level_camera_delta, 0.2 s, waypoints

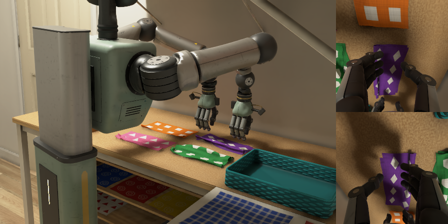R 328 525 1506, 6 100 6, -65 9 -76, 39, tips 0 -29 145, 23 28 147, 0 28 147, -23 28 147. L 193 524 1614, 5 100 7, 65 -9 75, 39, tips 0 29 145, 23 -28 147, 0 -27 146, -23 -27 146. Base. Camera 1373, 1 28 96, 100 -3 0

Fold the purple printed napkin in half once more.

R482502478495500504501t500499501i500501500m500500500r500500500 L482503478495500504501t500501500i500500500m500500500r500500500 B500500500
